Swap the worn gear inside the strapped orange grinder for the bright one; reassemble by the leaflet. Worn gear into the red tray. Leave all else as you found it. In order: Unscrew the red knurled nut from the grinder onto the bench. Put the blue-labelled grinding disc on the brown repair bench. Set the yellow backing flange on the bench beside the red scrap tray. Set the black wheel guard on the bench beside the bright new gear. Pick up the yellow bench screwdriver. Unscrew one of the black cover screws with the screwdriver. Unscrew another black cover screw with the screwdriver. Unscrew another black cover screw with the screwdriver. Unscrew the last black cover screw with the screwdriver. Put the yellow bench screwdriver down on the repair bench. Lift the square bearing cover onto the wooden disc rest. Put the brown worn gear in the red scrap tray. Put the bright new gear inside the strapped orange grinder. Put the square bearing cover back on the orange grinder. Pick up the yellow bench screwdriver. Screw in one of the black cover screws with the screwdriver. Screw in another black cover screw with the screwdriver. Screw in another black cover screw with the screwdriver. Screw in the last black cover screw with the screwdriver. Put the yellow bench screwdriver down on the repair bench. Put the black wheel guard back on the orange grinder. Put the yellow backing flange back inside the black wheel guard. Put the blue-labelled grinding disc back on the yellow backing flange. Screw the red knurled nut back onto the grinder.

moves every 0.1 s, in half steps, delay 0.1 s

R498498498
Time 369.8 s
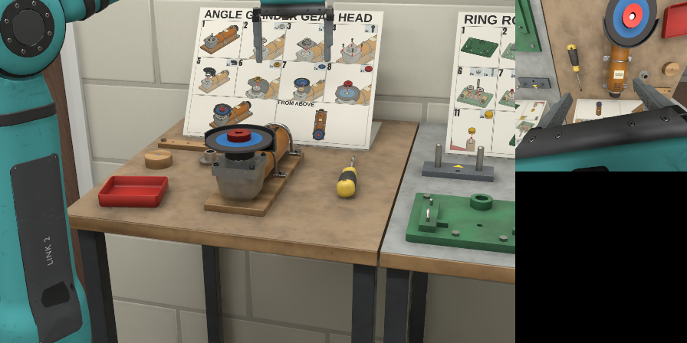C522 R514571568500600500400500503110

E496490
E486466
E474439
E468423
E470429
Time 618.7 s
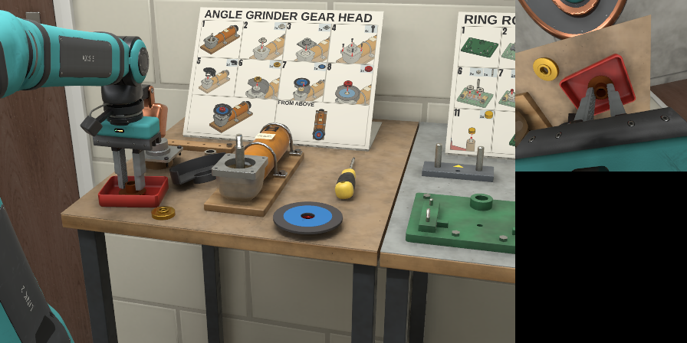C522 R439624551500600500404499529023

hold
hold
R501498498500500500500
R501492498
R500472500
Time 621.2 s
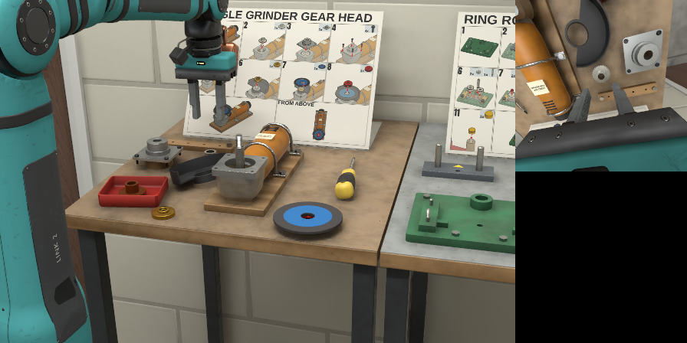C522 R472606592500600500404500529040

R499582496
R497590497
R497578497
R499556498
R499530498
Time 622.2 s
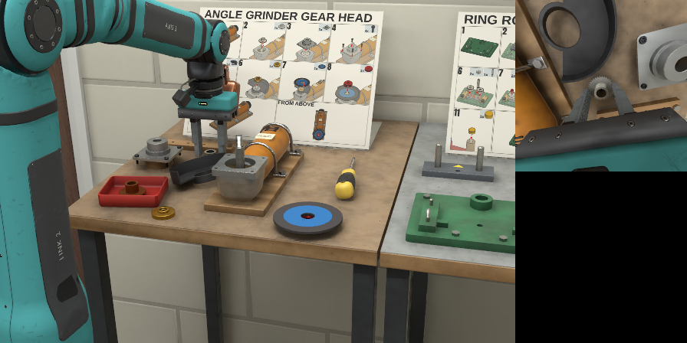C522 R472625592500600500404500529032

hold
hold
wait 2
R499472498
R499444498
R499410496
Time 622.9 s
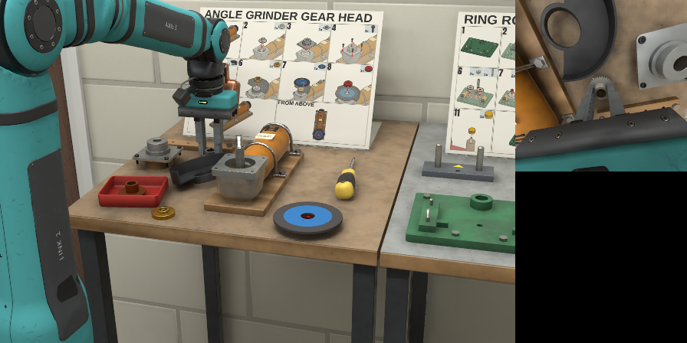C522 R472621592500600500404500529023

R503394489
R512396463
R520408435
R528424412
R533434400
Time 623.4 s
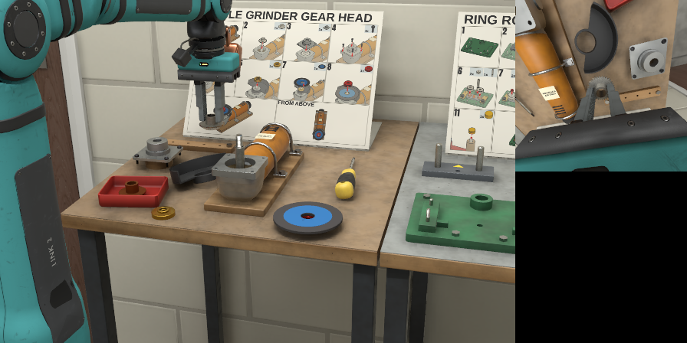C522 R476601583500600500404500529023

R534440396
R535444394
R536450391
R537458387
R539466384
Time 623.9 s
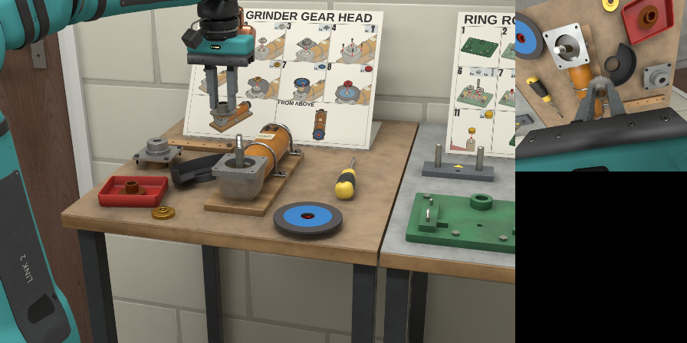C522 R484590560500600500404500529023

R538476389
R529498410
R520522435
R511534466
R506536484
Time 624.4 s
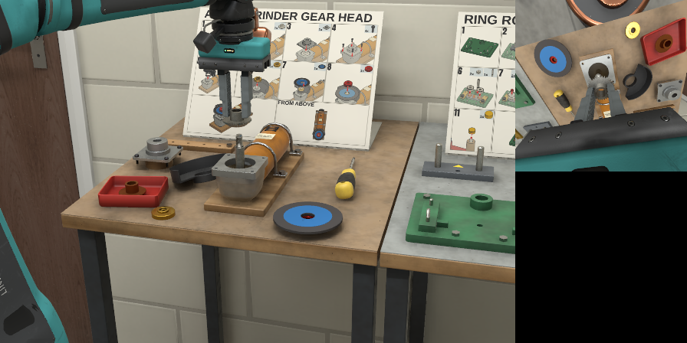C522 R489590542500600500404500529023

R502532493
R501530498
R499528498
R499526498
R499518498
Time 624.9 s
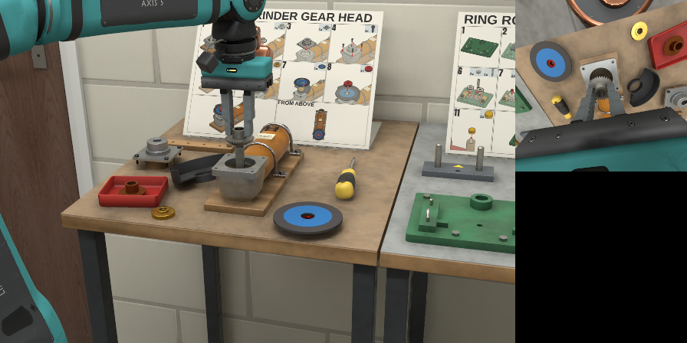C522 R490598542500600500404500529023

hold
hold
hold
R499512498
R499528498
R499540498
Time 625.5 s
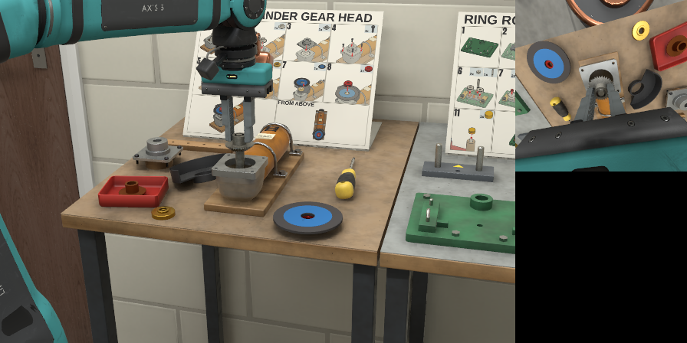C522 R490600542500600500404500529023

R499542498
R499536498
R499528498
hold
hold
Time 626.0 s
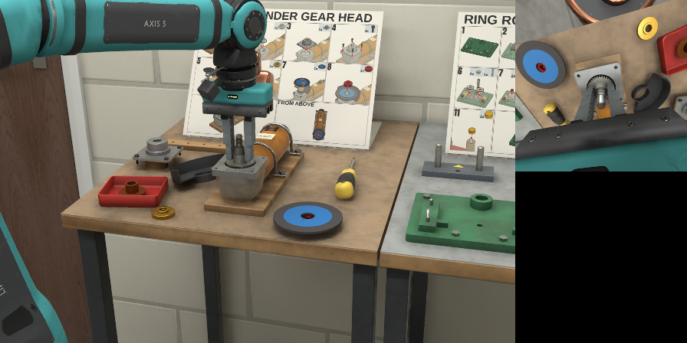C522 R490608542500600500404500529023

hold
R499500498500500500515
hold
hold
hold
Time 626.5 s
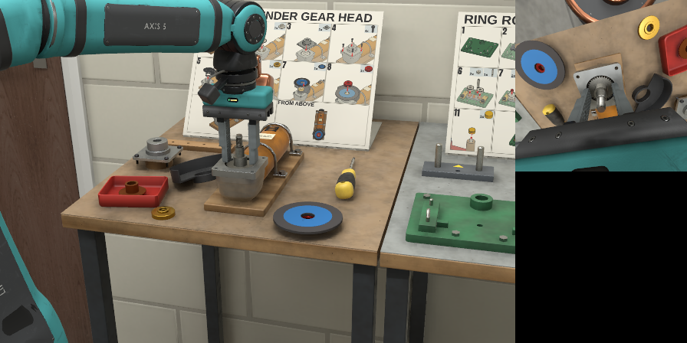C522 R490609542500600500404500529038

R499484498
R499456498
R497424503
R488398510
R471408529500500500520
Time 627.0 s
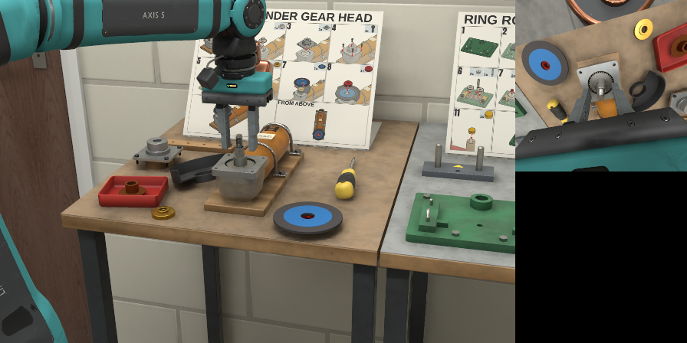C522 R489598542500600500404500528038

R446444558
R427484582
R415508594
R412516597
R410518598
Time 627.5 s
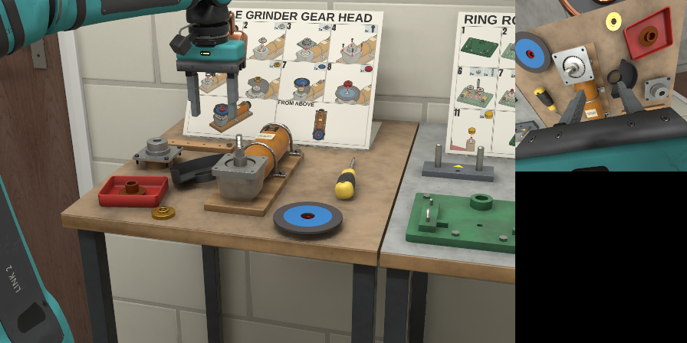C522 R475593559501600499404501529058

R408518598
R410518598
R410518598
R410518598
R418516589
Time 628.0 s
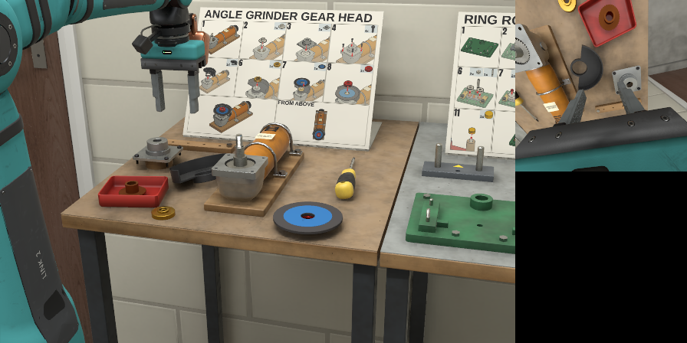C522 R455597581501600499404501528058

R432514572
R452508550
R474506526
hold
R498500501
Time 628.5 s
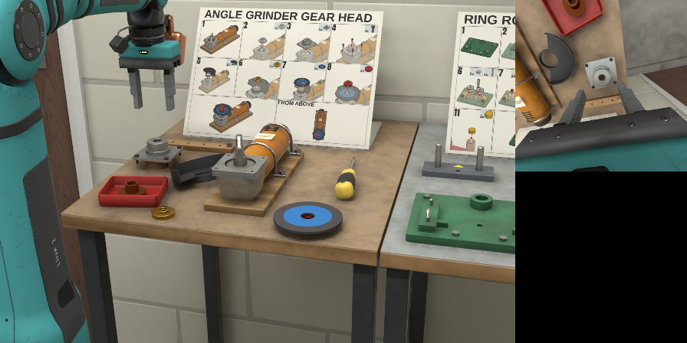C522 R446599591500600500404501528058

hold
hold
R500526500
R500556500
R500584500
R499590498
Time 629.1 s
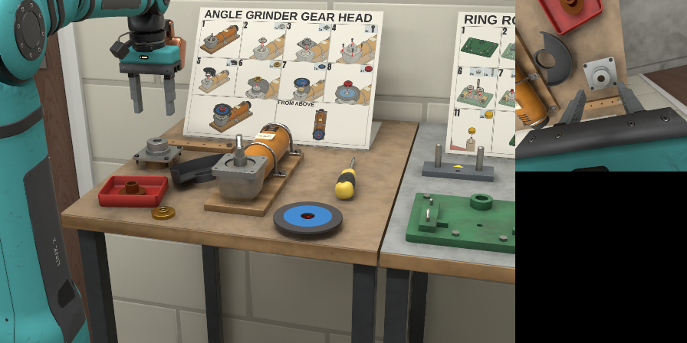C522 R446605592500600500404500529058

R499576498
R499556498
R499530498
hold
hold
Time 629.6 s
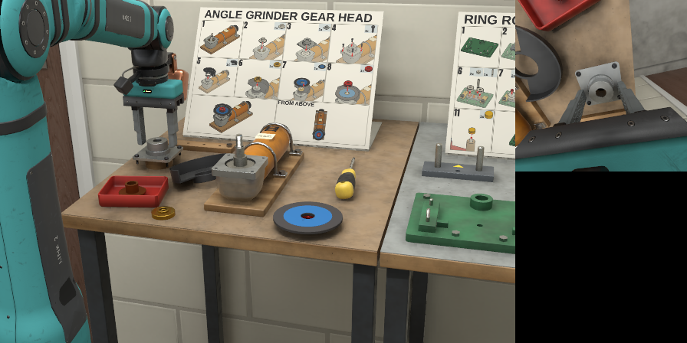C522 R446619592500600500404500529058

hold
R499498498500500500460
R499498498500500500460
R499498498500500500460
R499498498500500500490
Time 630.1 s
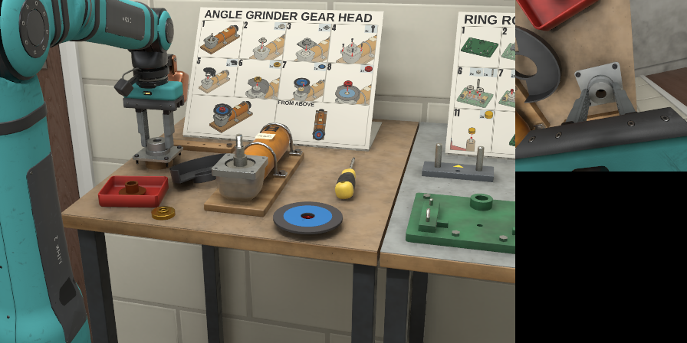C522 R446619592500600500404500529041

R499498498500500500490
R499498498500500500490
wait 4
R499472498
R501444496
R507410489
R517396478
R537404456
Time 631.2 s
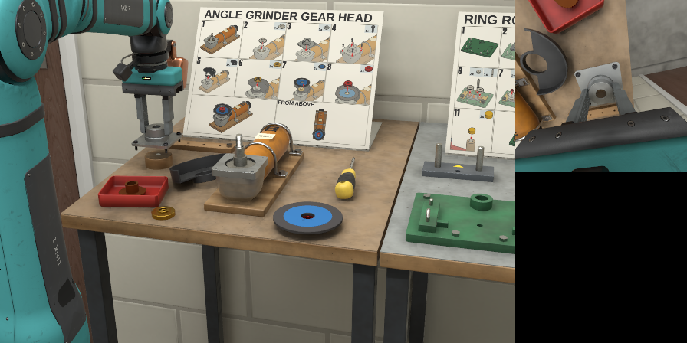C522 R447607590500600500404500529041

R557422433
R572438418
R576446413
R576448411
R576450411
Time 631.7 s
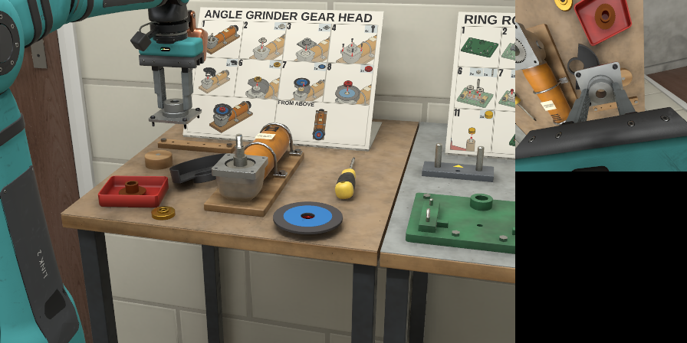C522 R463592572500600500404499529041

R577454408
R581462407
R582470405
R582476405
R581486407
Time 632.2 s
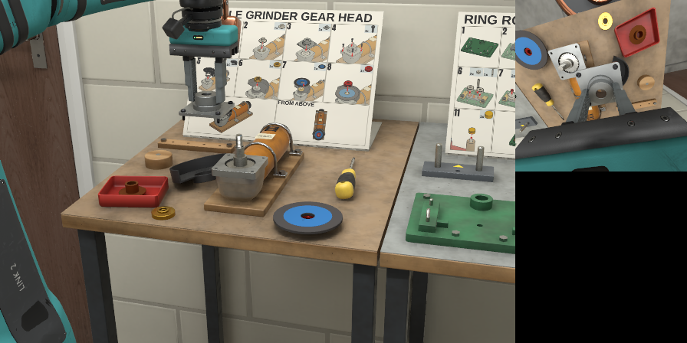C522 R479585554499600500404499529041

R576500413
R556522435
R532538461
R512544484
R502538493
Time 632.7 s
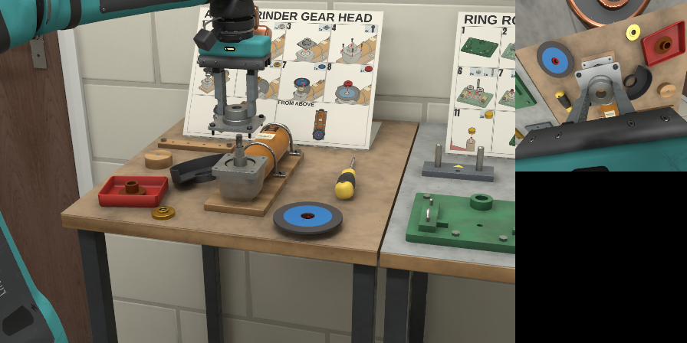C522 R490590542500600500404500529041

R499532496
R499530498
R499530498
R499526498
R499516498
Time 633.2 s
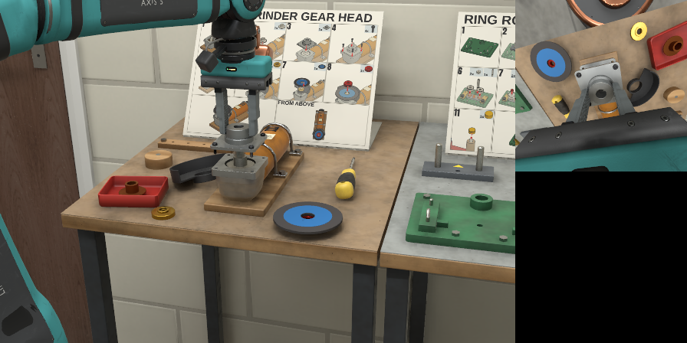C522 R490597542500600499404500529041

hold
hold
hold
R499514498
R499530498
R499538498
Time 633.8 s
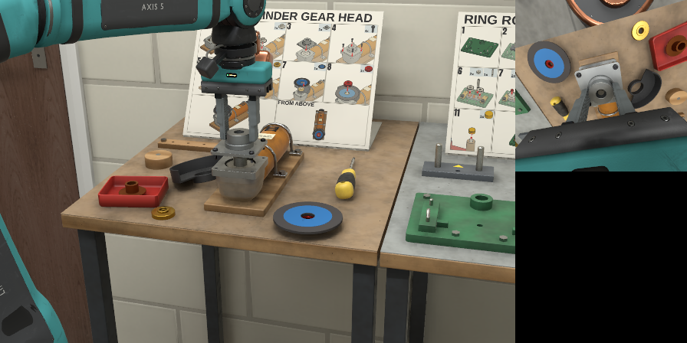C522 R490600542500600500404500529041

R499532498
R499518498
hold
R499500498
hold
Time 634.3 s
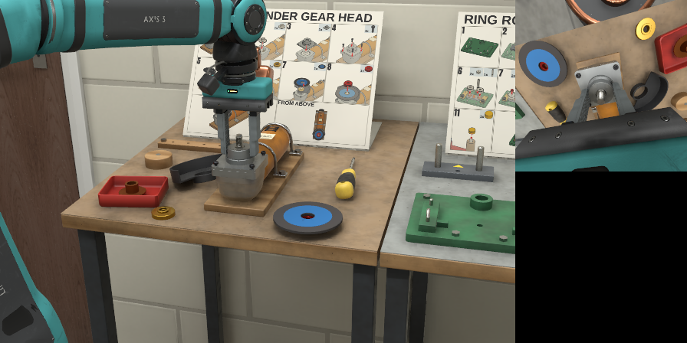C522 R490605542500600500404500529041

hold
R499500498500500500515
hold
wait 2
R499486498
R499462498
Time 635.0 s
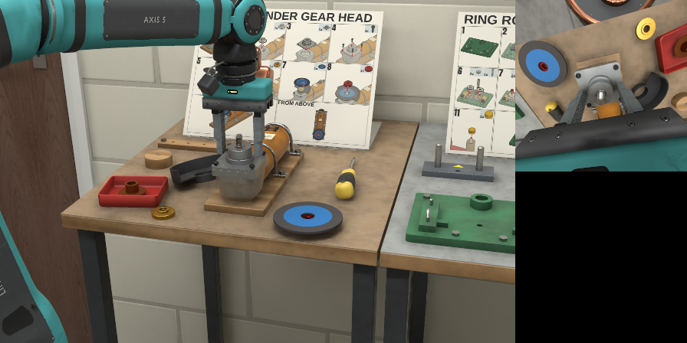C522 R490605542500600499404500529056

R506436500
R520416503
R546428507502498499490
R577460513500494500500
R601494516500492500500
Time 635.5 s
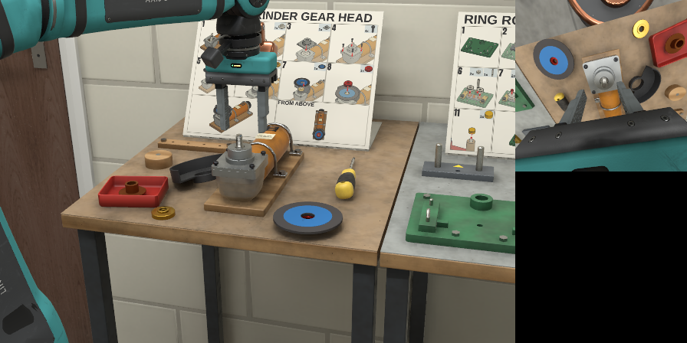C522 R494592543500600500404500528046

R614516520500492500500
R617524518500492500500
R614530518500492500500
R611534518500492500500
R609538518500492498500
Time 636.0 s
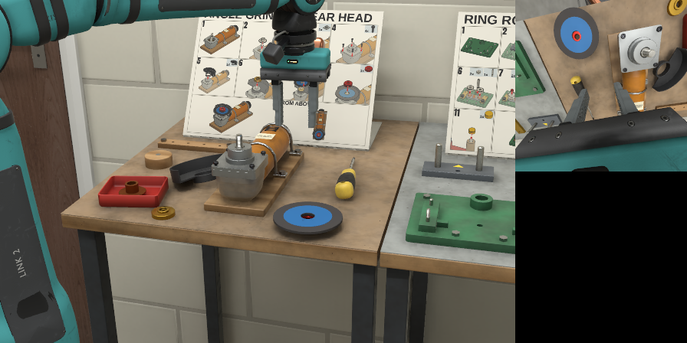C522 R519596547499600500402499522046

R598536516500492498500
R578530512
R553520508
hold
hold
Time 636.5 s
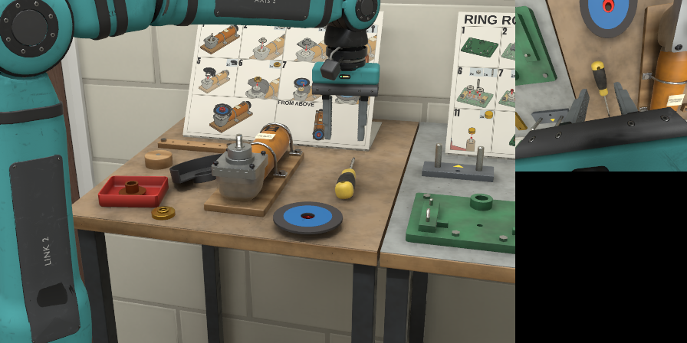C522 R537603551499600500402499518046

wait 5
R498496498
hold
hold
R495518495
R492544491500502500500
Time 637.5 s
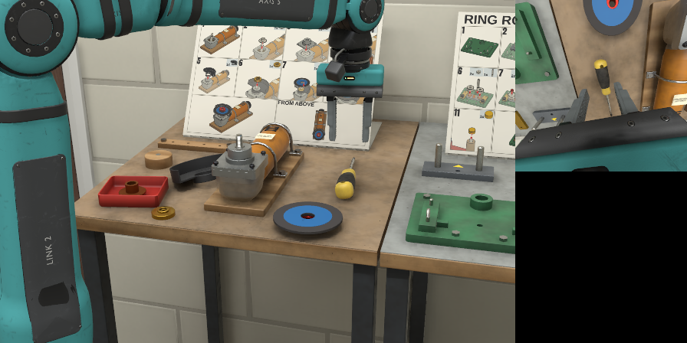C522 R538604551500600500402500518046

R490574488
R490592488502504500500
R492592491
R495580495
R497560496
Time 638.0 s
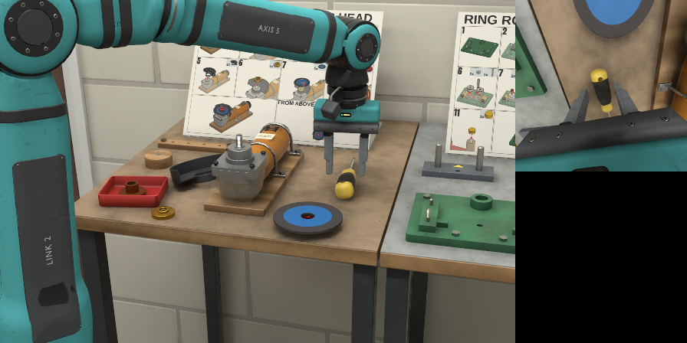C522 R536622549500600500402500520046

R498542498
R498522498
R498508498
hold
R498498498500500500497
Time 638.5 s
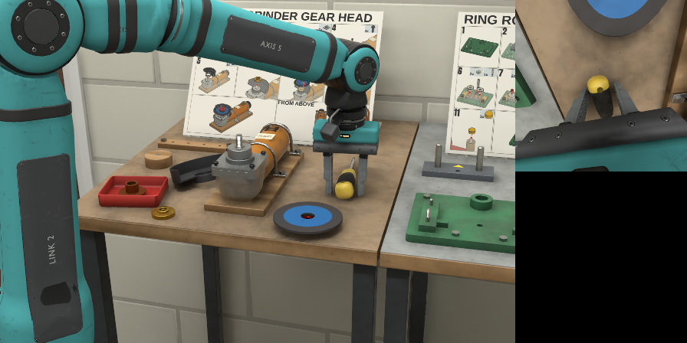C522 R536628549500600500402500520046

hold
hold
R498498498500500500497
hold
R498498498500500500497
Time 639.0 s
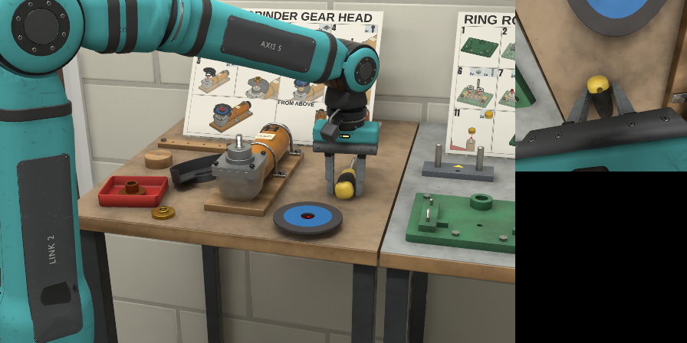C522 R536628549500600500402500520040

hold
R500496498500500500497
hold
R498496498500500500497
R498498498
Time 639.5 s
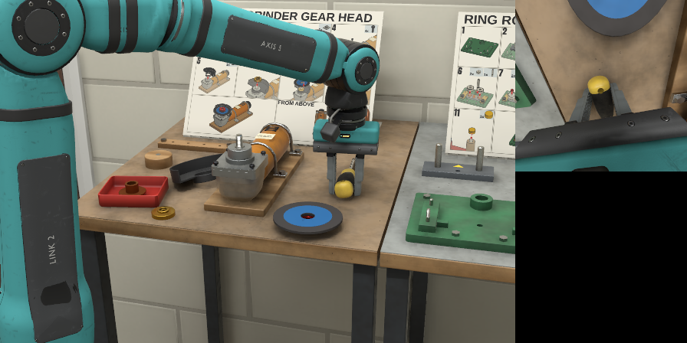C522 R536628549500600500402500520033

hold
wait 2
R498472498
R498444498
R500410498498498498500
R502390502494494499500
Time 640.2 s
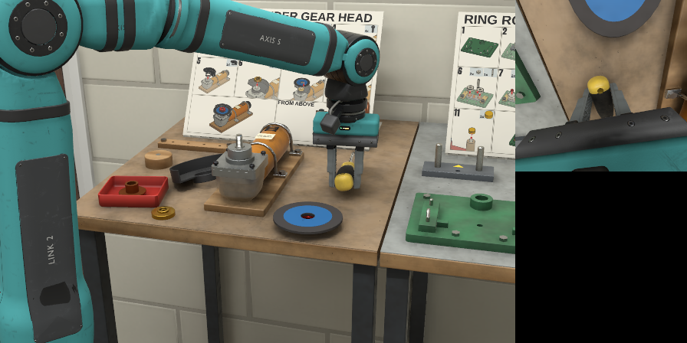C522 R536620549500600500402500520033

R506390509484478501500
R513400516472464503500
R520418523462450502500
R522430526456444500500
R524438528454440495500
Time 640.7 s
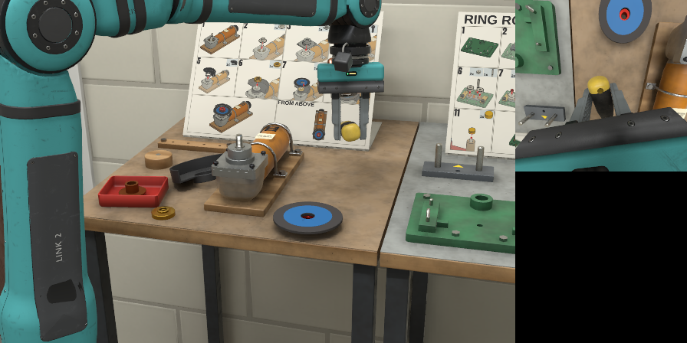C522 R539600553502598479400500492033

R528442528453440490500
R527446529456438486500
R527452530459438483500
R519462529465434480500
R514472527470432479500
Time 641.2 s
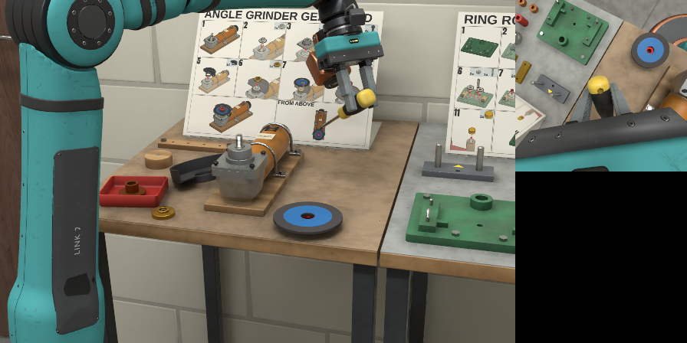C522 R545590559528585456415500447033

R509484524474430477500
R504490524478430476500
R502496527483430475500
R499502527485430476500
R494512523491442480500
